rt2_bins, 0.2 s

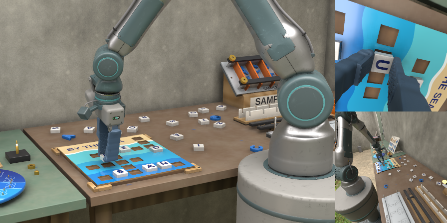R 441 280 44, 16 -4 -99, 96 -24 17, 28. Base. Camera -692 1090 528, 71 -65 -26, -67 -74 0

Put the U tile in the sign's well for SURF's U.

0 128 128 126 127 126 127 255 128 128 128
